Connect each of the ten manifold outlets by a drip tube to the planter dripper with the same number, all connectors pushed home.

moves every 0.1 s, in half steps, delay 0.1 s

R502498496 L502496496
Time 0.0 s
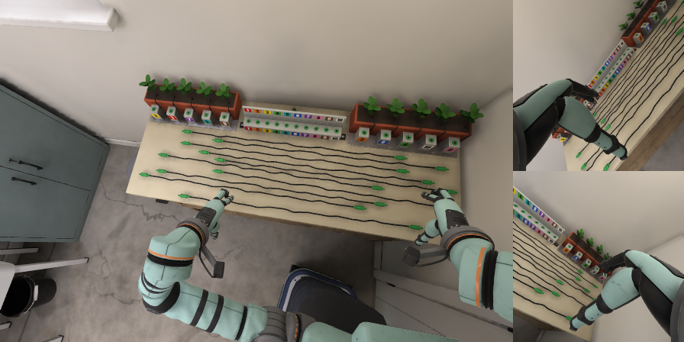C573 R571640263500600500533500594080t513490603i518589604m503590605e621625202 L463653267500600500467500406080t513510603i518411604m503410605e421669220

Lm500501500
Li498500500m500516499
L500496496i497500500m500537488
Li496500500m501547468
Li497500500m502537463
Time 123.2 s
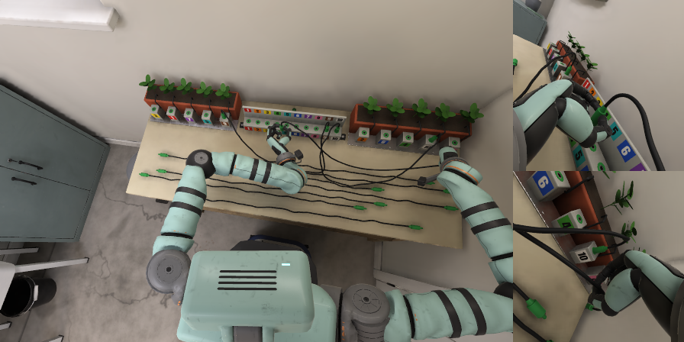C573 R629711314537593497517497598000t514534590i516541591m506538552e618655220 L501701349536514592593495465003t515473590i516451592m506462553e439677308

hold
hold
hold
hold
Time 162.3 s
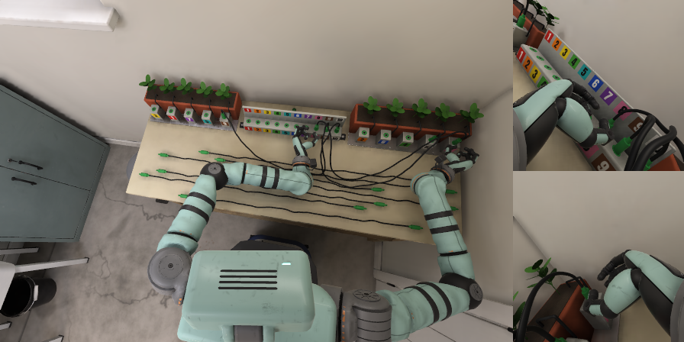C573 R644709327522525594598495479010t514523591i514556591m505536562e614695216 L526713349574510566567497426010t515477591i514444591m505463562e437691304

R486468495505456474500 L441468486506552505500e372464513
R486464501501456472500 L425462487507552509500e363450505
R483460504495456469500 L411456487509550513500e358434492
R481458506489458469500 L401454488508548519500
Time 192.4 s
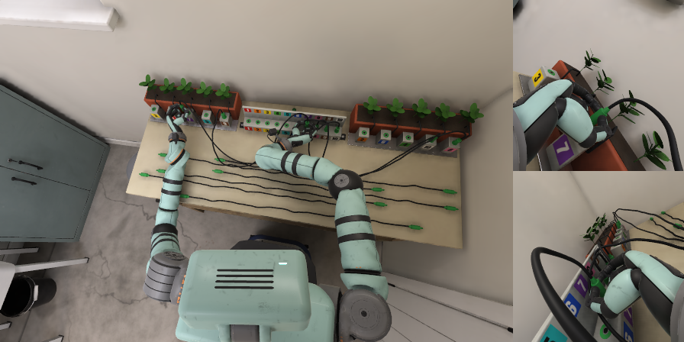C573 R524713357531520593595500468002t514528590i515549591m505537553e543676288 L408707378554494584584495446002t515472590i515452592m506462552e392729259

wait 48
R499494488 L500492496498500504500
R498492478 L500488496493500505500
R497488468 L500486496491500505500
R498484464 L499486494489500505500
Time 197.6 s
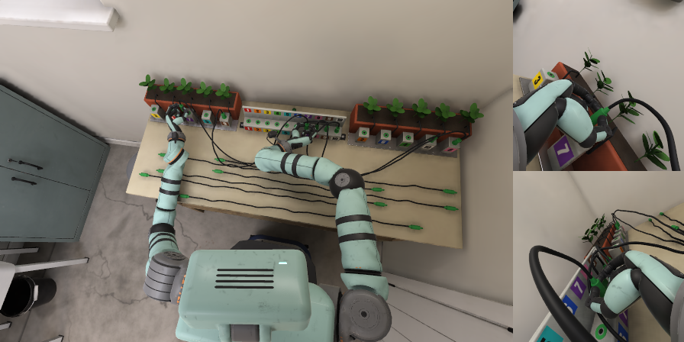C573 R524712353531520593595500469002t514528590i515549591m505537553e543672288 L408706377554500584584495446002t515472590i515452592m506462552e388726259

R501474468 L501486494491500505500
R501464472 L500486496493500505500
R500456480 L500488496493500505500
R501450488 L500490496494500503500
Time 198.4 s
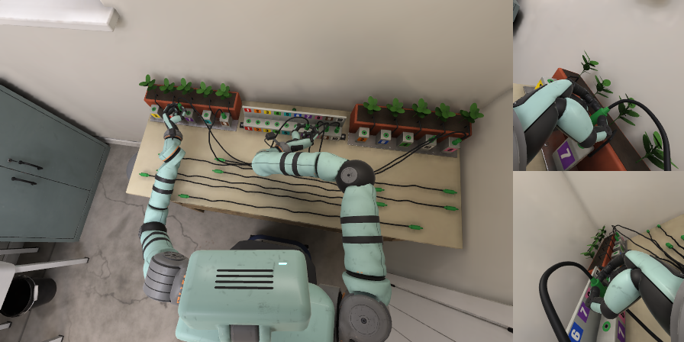C573 R523698347531520593595500469002t514528590i515549591m505537553e545656289 L407704377554508584584495447002t515472590i515452592m506462552e384722260

hold
L502496496
hold
hold
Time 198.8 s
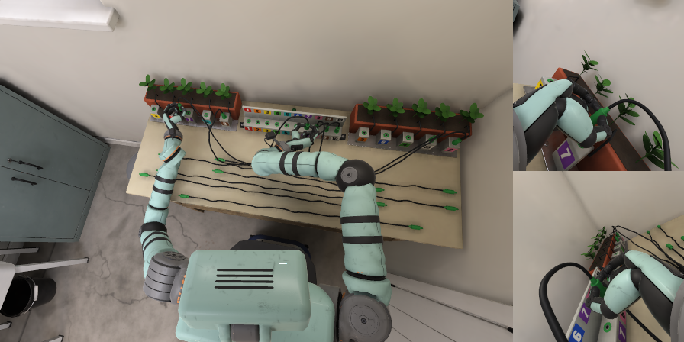C573 R523698347531520593595500468002t514528590i515549591m505537553e544656289 L408704377554508584584495447002t515472590i515452592m506462552e384723260

hold
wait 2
R503496508500498500500e502508500
R504498520e504518500
R506504525500496502500e510528501
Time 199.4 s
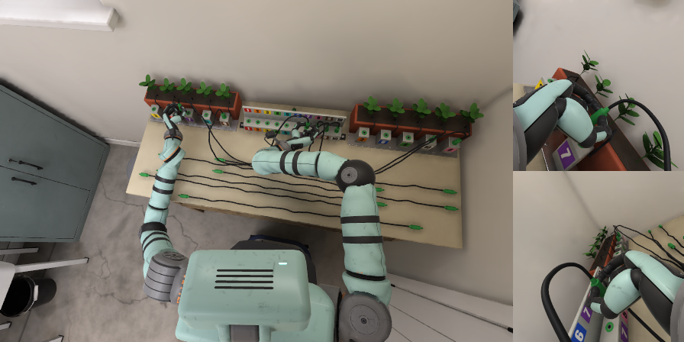C573 R523698350530520593595500469002t514528590i515549591m505537553e545658289 L407704377554508584584495447002t515472590i515452592m506462552e384722260

R505508527500494502500
R506518525
R504528520500496500500
R505538515500496500500
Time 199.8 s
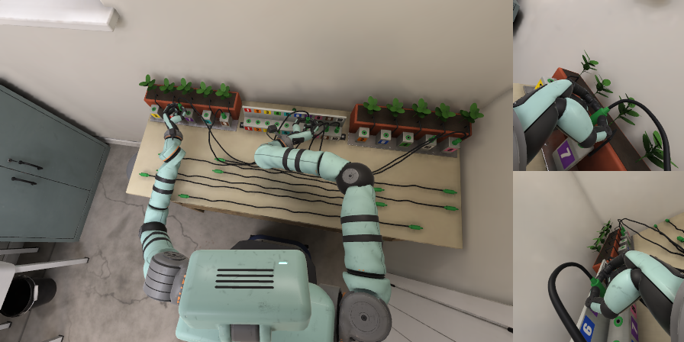C573 R524703356527521594596501472002t514528590i515549591m505537553e546666289 L408704377554508584584495447002t515472590i515452592m506462552e384723260

R503546508
R502546502
R502538498500498500500
R502520496
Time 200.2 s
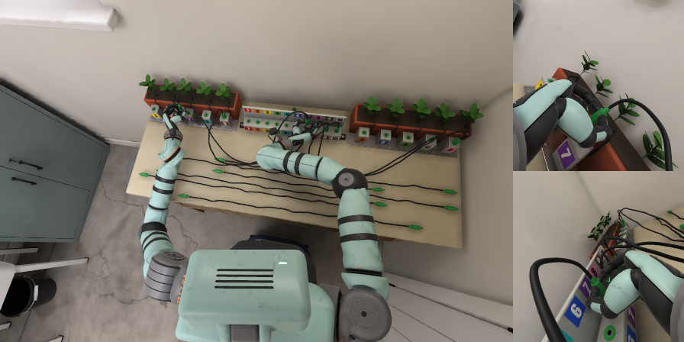C573 R524712358527521594596501473002t514528590i515549591m505537553e545674288 L407704377554508584584495447002t515472590i515452592m506462552e384723260

hold
hold
hold
hold
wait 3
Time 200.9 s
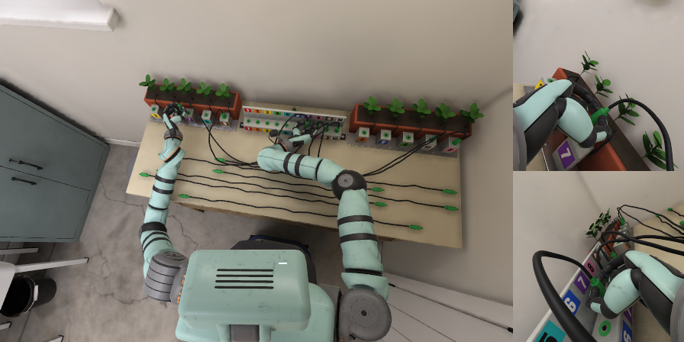C573 R524714357526521594596501473002t514528590i515549591m505537553e545676288 L408704377554508584584495447002t515472590i515452592m506462552e384723260

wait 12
R502502498
R502508498
R502510496502502500500
R500506496502504500500
R500506498500506500500
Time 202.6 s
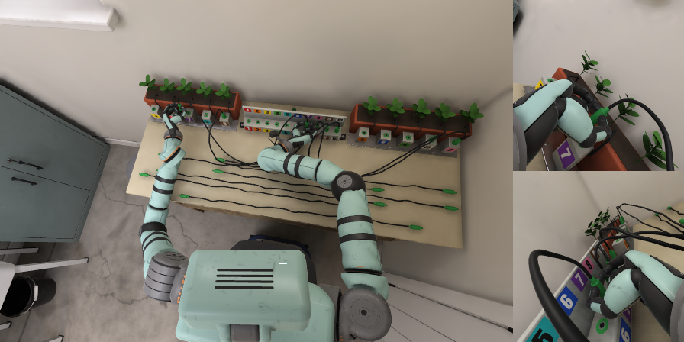C573 R524716357527520594596501472002t514528590i515549591m505537553e544678287 L408704377554508584584495447002t515472590i515452592m506462552e384723260

R502506498500506502500e488524495
R502506498500504502500e492526495
R502508498500502500500e492524495
R500510498500502500500
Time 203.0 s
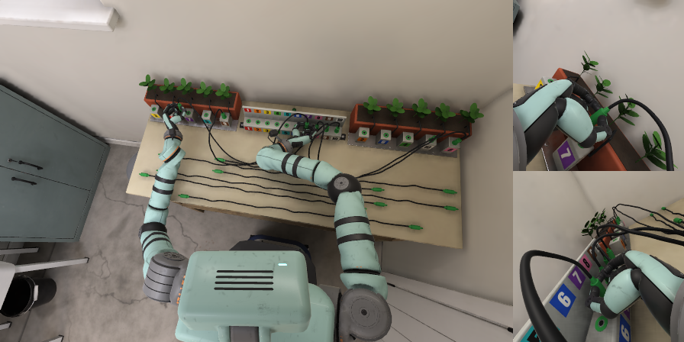C573 R524717358530520593595501469002t515528590i516549591m505537553e543682286 L407704376554508584584495446002t515472590i515452592m506462552e384722260

hold
R500506496
hold
hold
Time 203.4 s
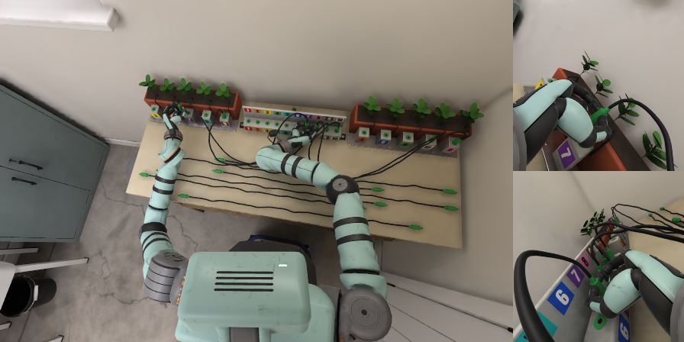C573 R524718357531520593595501468002t516528590i516549591m505537553e542683286 L408704376554508584584495446002t515472590i515452592m506462552e384722260

hold
R500500498t500512495i502488493m500500501
R500498496t500505498i501495497m500499504
Rt499498500i499504499m500500505
Rt499495501i499507500m500498507
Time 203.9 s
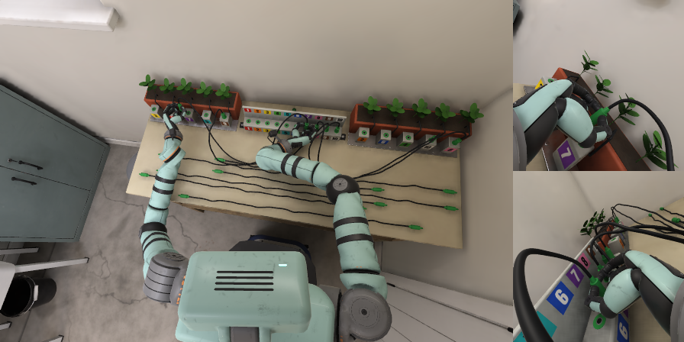C573 R524718357531521593595501468002t516528590i516549591m505537555e542682286 L408704377554508584584495447002t515472590i515452592m506462552e384722260

R502498498t498494501i498507500m500499506
Ri499506501m500500505
Rt500498500i499504500
Ri499503501
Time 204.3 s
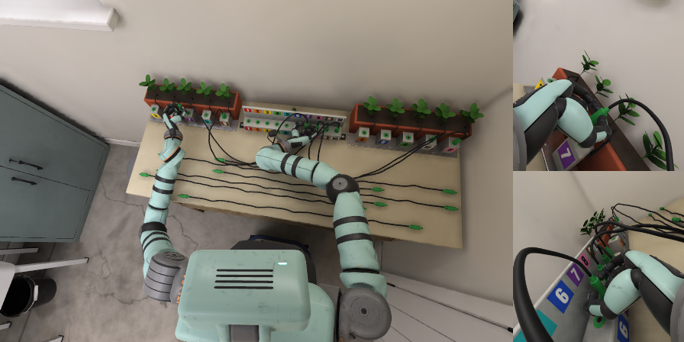C573 R524718358531521593595501468011t514522590i515556591m505536562e542682286 L407704377554508584584495447002t515472590i515452592m506462552e384722260

Rt500501500
hold
R502496496
R504488496i499501500
R504478496i499500500
R504478498
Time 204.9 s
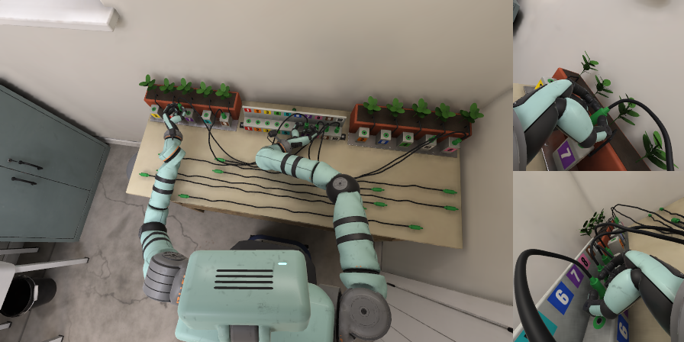C573 R524717357531521593595501468011t514523590i514558592m505537563e543681287 L407704377554508584584495447002t515472590i515452592m506462552e384722260

R504484498i499499500
hold
Ri500498500
Rt500502500i500497500
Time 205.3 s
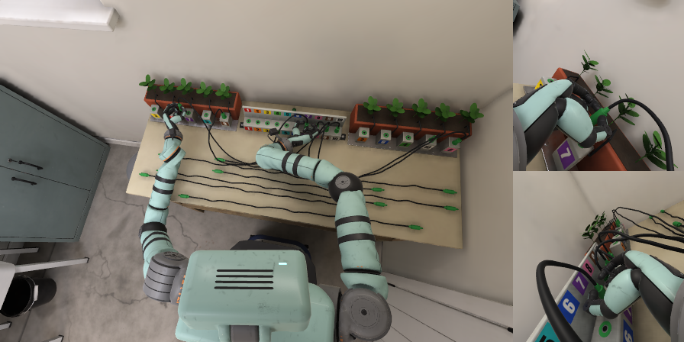C573 R525714357531520593595501468011t514523590i514557592m505537563e544679287 L408704377554508584584495447002t515472590i515452592m506462552e384722260

Rt501504500i501495500
R502496496i501494500
Ri501494500
Rt500502500i501494500
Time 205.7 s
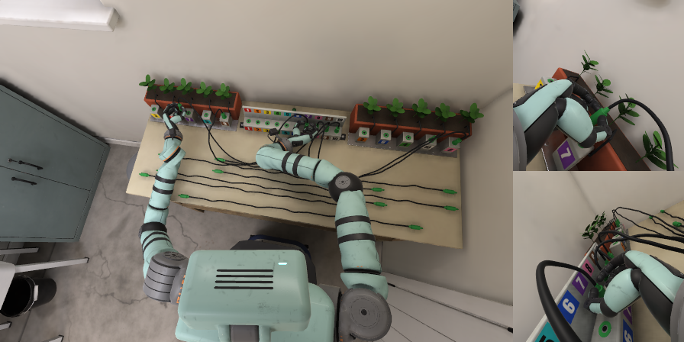C573 R525714357531520593595501468004t515527591i515551592m505537563e544679287 L408704377554508584584495447002t515472590i515452592m506462552e384722260

R500496498i501494500
Rt500502500i501495500
Rt500503500i501495499
Rt500499500i500499499
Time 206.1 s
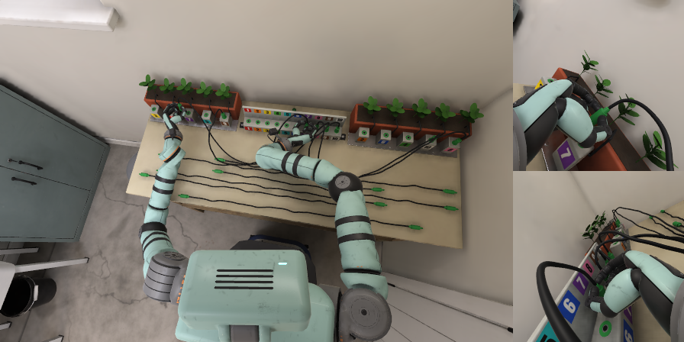C573 R524714357531521593595501468000t515528591i516545592m505537563e543679287 L408704377554508584584495447002t515472590i515452592m506462552e384722260

Rt500506497i500493496m500500499
Rt501512493i502488492m500500497 Lt502489496i503513490
Rt502516491i504485490
Ri503486490m500500497
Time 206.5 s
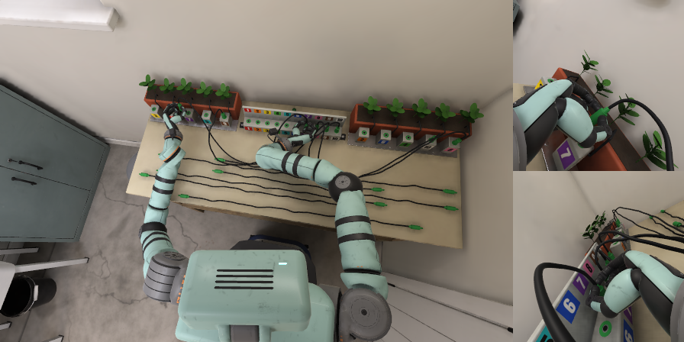C573 R524714357531521593595501468000t515530590i516543591m505537560e543679287 L408704377554508584584495447002t515472590i516452591m506462552e384722260

Rm500500497
hold
Rm500500497
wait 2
Ri503486490m500500498
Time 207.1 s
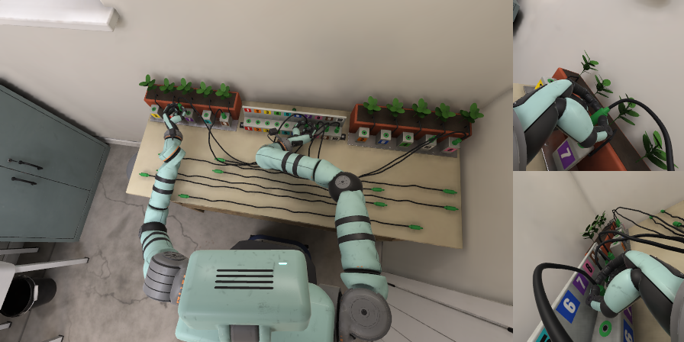C573 R524714357531521593595501468000t515530590i516543591m505537555e543679287 L408704377554508584584495447002t515473590i516452591m506462552e384722260

hold
R502498496
R504500498m500501498
R504504500
R504510500
R506516501
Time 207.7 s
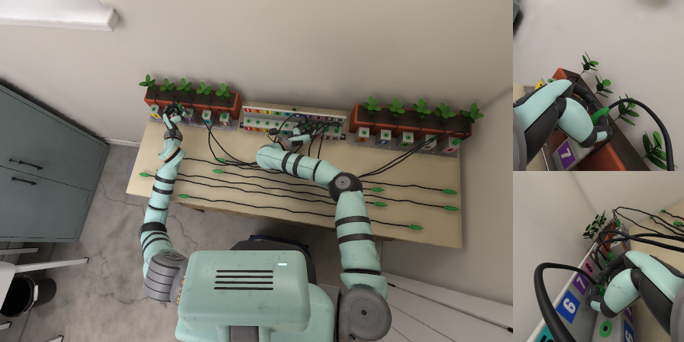C573 R525714358531520593595501468000t515530590i516543591m506538553e543680287 L407704376554508584584495447002t515473590i516452591m506462552e384722260

R506522501
R504526500
R506522501
R508520501
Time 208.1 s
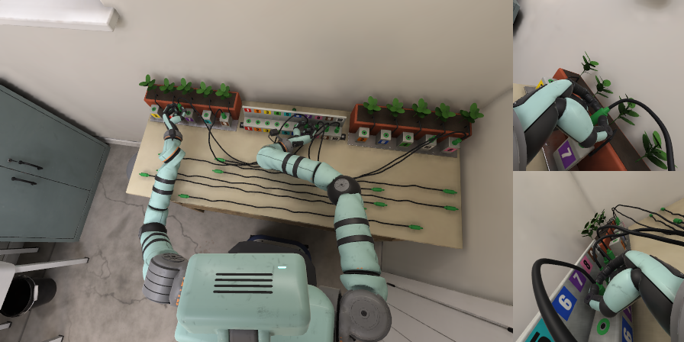C573 R525716358531520593595501468000t517530589i516543591m506538553e543683286 L407704376554508584584495446002t515473590i516452591m506462552e384722260

R506520501
R504518498i502487492
R502508498t499511495i502493495m500500502
R500500498t497502500i499504500m500500505
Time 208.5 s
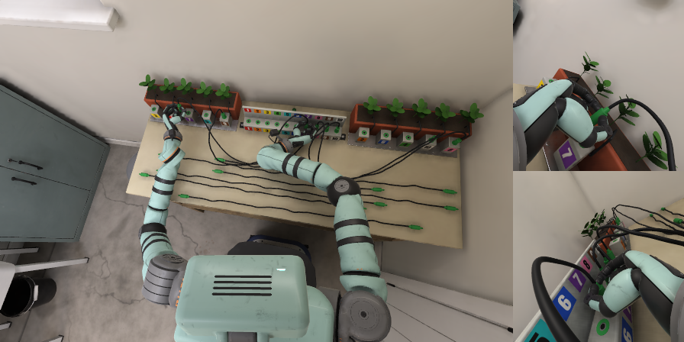C573 R525716358531520593595501468000t517529589i517543590m506538553e543683286 L407704376554508584584495446002t515473590i516452591m506462552e384722260

R500496498t497495501i498511501m500498506
R500494498t497493502i498512502m500499507
R500492496t498493501i499511501
R501490492i499508501m500501503
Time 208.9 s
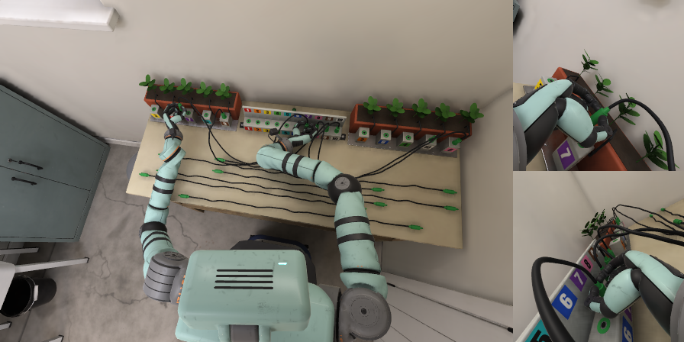C573 R525716358531521593595501468007t515525591i515552591m506536560e543681287 L408705377554508584584495447002t515473590i516452591m506462552e384723260

Rt500499500i499506501
Rt500501500i499501500m500500501
Ri500498500 Lt501488495i503513491
Ri500497500
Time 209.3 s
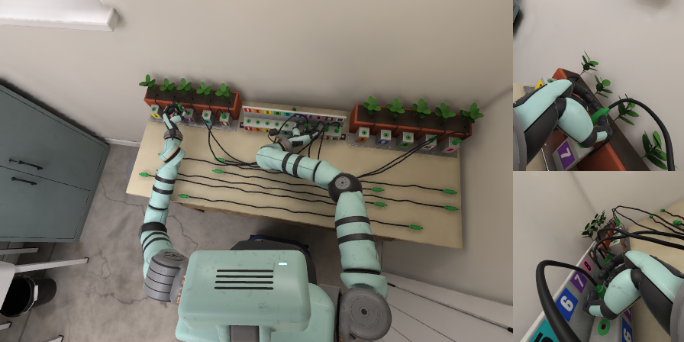C573 R525715358531521593595501468012t514523591i514558592m506537562e543681287 L408704377554508584584495447002t515473590i516452591m506462552e384722260

hold
hold
hold
R499496488
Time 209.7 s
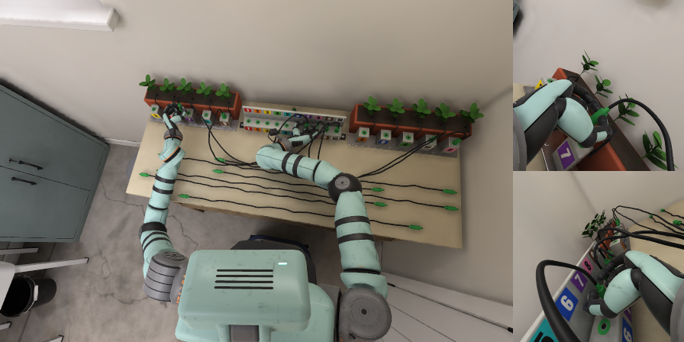C573 R525715358531520593595501468010t514524591i514556592m506536562e543681287 L408704377554508584584495447002t515473590i515452591m506462552e384722260

R496494478
R493492467500496500500
R492492457500490500500
R497488451500484500500
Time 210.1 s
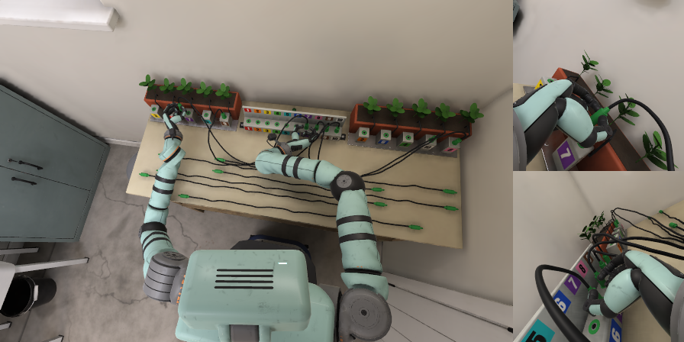C573 R523714351527520594596501472010t514524591i514556592m506536562e546676288 L407704377554508584584495446002t515473590i515452591m506462552e384722260

R503484448500478500500e538460504
R513478451500474500500e550460499
R518478458500474500500i500500499e555470495
R515484475
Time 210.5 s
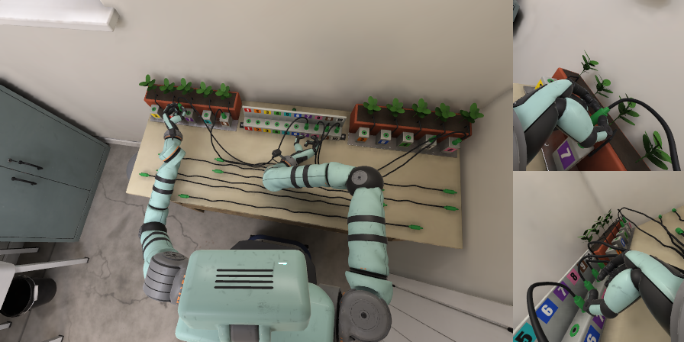C573 R524711341509520597600501491010t514524591i514556592m506536562e556667288 L408704377554508584584495446002t515473590i515452591m506462552e384722260

R505494490500496500500t500499500
hold
hold
hold
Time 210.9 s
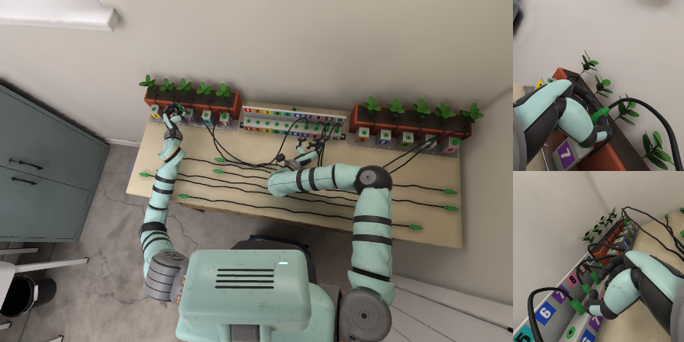C573 R525710341507520598600501492010t514523591i514556591m506536562e558666288 L407704377554508584584495447002t515473590i515452591m506462552e384723260

R502496496
hold
R502496496
Ri500500501
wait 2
R500494496 L502498498
R500488496e509510495 Le502492500
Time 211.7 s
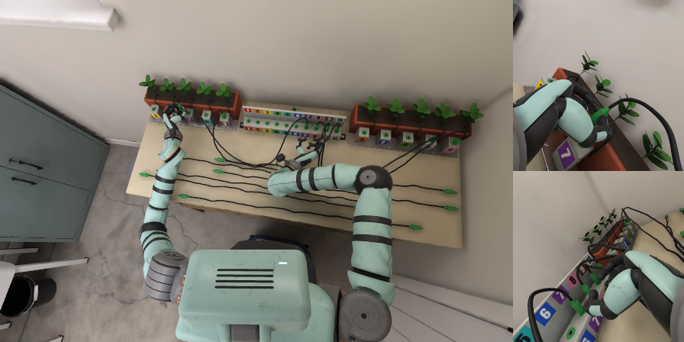C573 R525710340507520598600501492010t514523591i514556592m506536562e558666288 L408704377554508584584495447002t515473590i515452591m506462552e384723260

R502480496502500500500e513512489 Le506486497
R502472496e514508485 L500498496e511482493
R503470494e512506483 Le515478493
R502466496e512504479 Le519474492
